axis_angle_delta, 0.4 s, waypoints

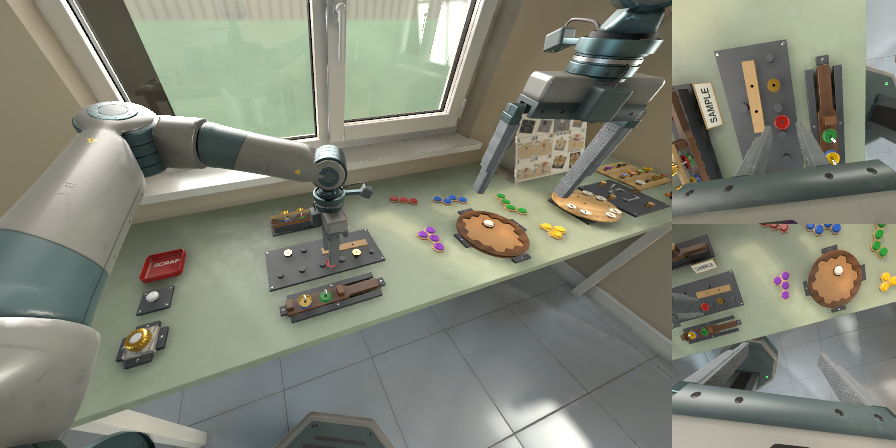R 501 -286 321, 0 0 -100, 0 -100 0, 128. L 539 59 61, -1 0 -100, -92 -39 1, 44. Camera 139 6 539, 73 7 -68, 9 -100 0

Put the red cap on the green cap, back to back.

right position: 0.0 0.0 0.0; rotation: -0.80 -0.59 -0.06 0.1
left position: 0.4 0.0 -4.0; rotation: 0.14 -0.85 0.51 0.9
